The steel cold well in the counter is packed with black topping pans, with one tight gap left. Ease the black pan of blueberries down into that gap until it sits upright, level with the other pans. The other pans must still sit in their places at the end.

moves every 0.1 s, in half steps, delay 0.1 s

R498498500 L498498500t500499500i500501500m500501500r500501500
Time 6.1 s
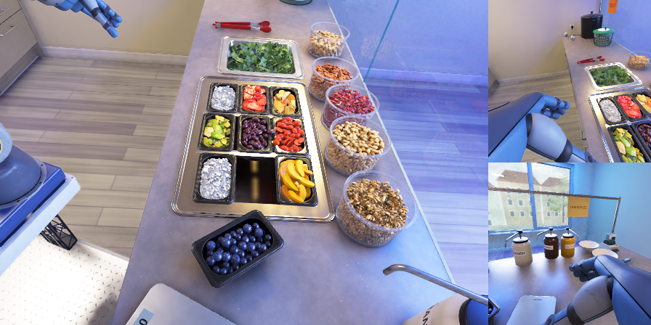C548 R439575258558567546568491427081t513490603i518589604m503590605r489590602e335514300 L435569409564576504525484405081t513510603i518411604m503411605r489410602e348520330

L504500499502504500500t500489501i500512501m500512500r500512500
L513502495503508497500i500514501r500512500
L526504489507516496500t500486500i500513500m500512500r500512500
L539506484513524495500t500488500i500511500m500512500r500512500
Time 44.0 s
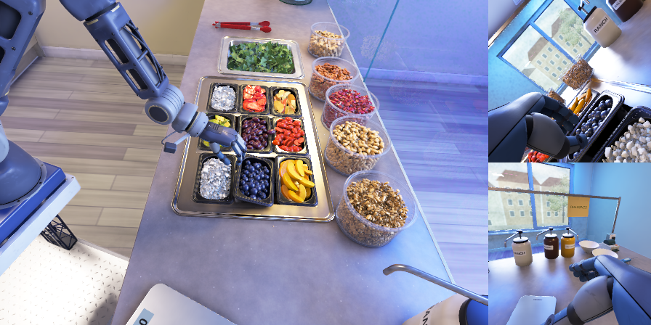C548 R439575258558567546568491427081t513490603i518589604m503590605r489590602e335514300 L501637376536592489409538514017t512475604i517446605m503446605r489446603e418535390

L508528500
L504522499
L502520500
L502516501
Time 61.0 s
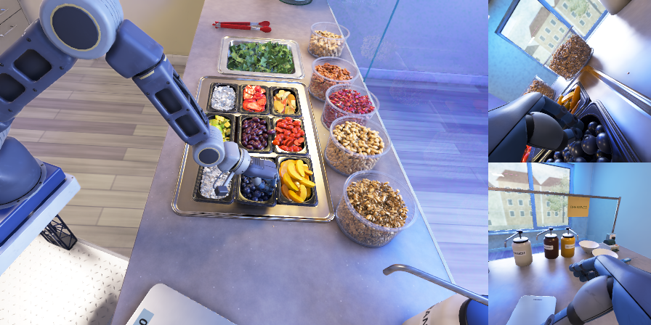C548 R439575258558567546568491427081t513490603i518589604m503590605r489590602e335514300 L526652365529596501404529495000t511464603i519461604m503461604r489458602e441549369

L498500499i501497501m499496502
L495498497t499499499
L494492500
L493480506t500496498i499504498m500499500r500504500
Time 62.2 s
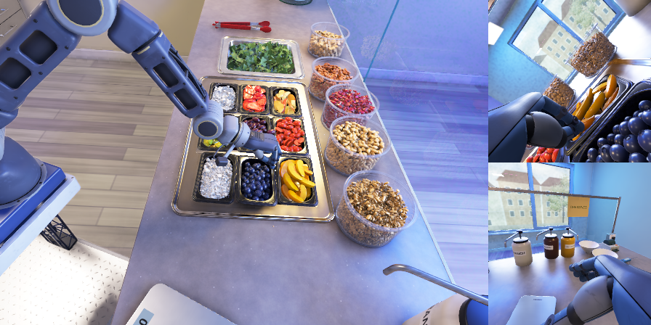C548 R439575258558567546568491427081t513490603i518589604m503590605r489590602e335514300 L529644383539592499408539500000t511459602i519461604m502458605r489461602e435549387

L512506540
L509504527
L503502514t500502500i501499500m500501499
hold
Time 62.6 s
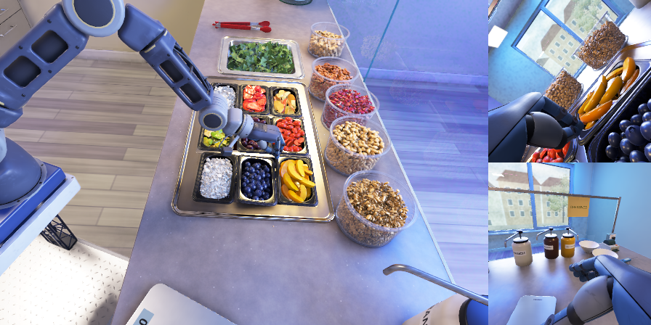C548 R439575258558567546568491427081t513490603i518589604m503590605r489590602e335514300 L532645392542591499409542501000t511460602i519460605m503458606r489458602e435553395

hold
hold
Lt500502500i501497501
L498498500
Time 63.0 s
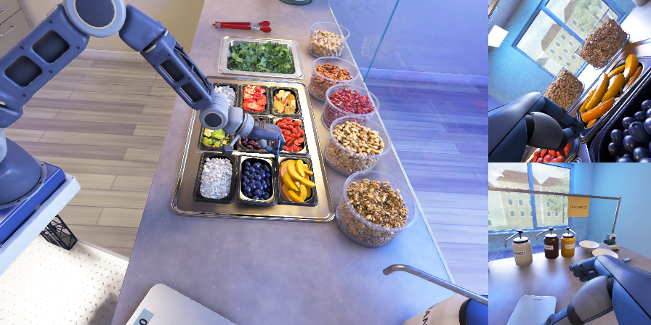C548 R439575258558567546568491427081t513490603i518589604m503590605r489590602e335514300 L532646393542591499409542501000t511461602i519461604m503458605r489458602e435554395

Lt499502500i502496501r500499500
L498500499500502498500t499507501i502493502m500497500r500496500
L498502499t499513502i502487503m499491501r500492500
L500506500t499516502i502484503m499489501r500492500
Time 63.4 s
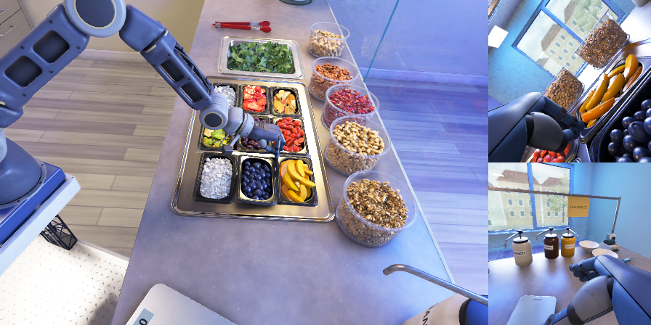C548 R439575258558567546568491427081t513490603i518589604m503590605r489590602e335514300 L532646393542591499409542502000t510462601i520461605m503457605r489457602e435554396

L502508500i501487501m500491500r500491500
L504508499t501505501i500491500m501495500
L506504499
L506502500t502500501i499498499
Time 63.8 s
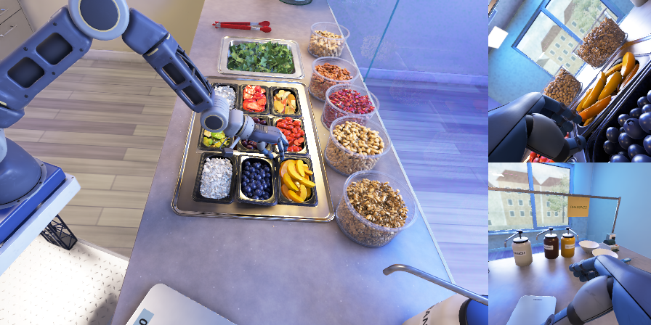C548 R439575258558567546568491427081t513490603i518589604m503590605r489590602e335514300 L533648393542591499409542502017t510477603i521447607m502446606r489447602e436556396

L506500500t501499500i498500499
L506498500t501499500
L506498500t501499500
L504498501t502499501
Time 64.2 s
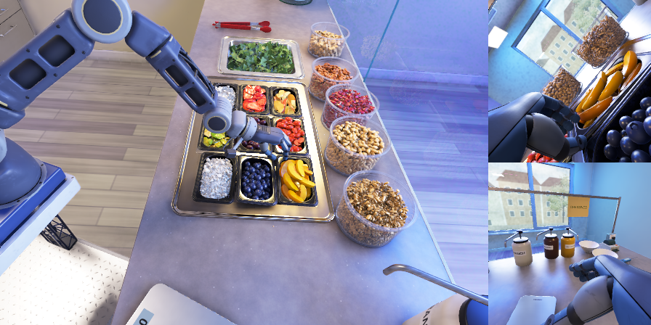C548 R439575258558567546568491427081t513490603i518589604m503590605r489590602e335514300 L535648393542591499409542502017t511476604i519446606m503446606r489446602e437557396

L502498500t502499501i499501499m501501499
L498496499t503499501
L493492496
L486486493
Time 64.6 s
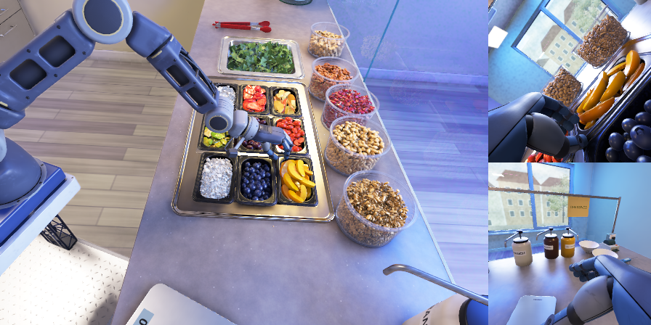C548 R439575258558567546568491427081t513490603i518589604m503590605r489590602e335514300 L535648393542591499409542502016t512475605i518446605m504447605r489446602e437557396

L478480485t499500500
L467480469
L461482452
L456486441
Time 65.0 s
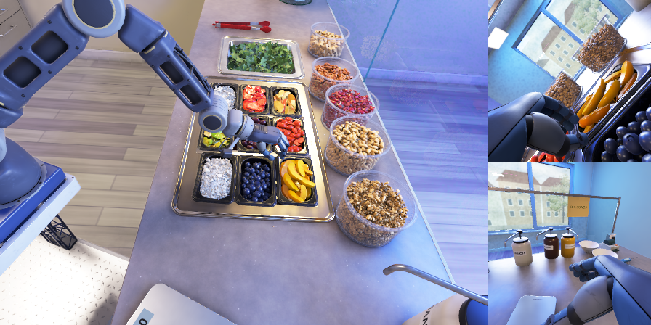C548 R439575258558567546568491427081t513490603i518589604m503590605r489590602e335514300 L531645389542591499409542502015t513474605i518447605m504447605r489446602e435552393

L453488436
L451492436e490470461
L452496434e492474461
L454498433e496478458
